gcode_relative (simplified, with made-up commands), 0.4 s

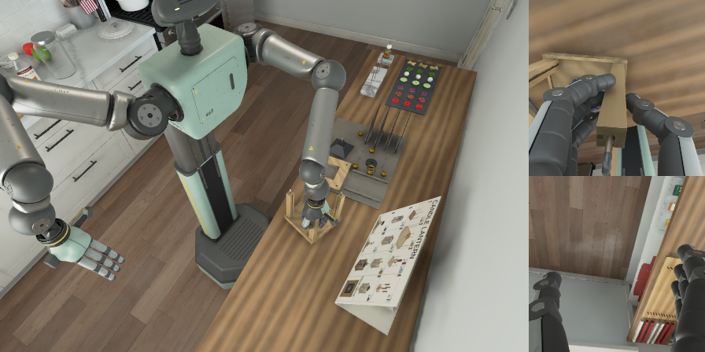R 202 -593 423, 1 0 -100, 91 41 1, 126, tips 0 -75 145, 23 74 147, 0 74 147, -23 74 147. L 535 -16 143, 1 4 -100, -22 -97 -4, 17, tips 0 16 144, 23 -11 145, 0 -19 147, -23 -12 145. Base. Camera 791 -538 1188, -41 45 -80, 78 62 -6

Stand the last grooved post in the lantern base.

T2 G91 G1 X0.0 Y0.0 Z0.0 A0.0 B0.0 C0.0 S21.5
T2 M100 (thumb) 0.0 6.1 1.6
T2 M100 (index) 0.0 -1.6 -0.1
T2 M100 (middle) 0.0 -11.5 2.6
T2 M100 (ring) 0.0 -1.5 -0.1
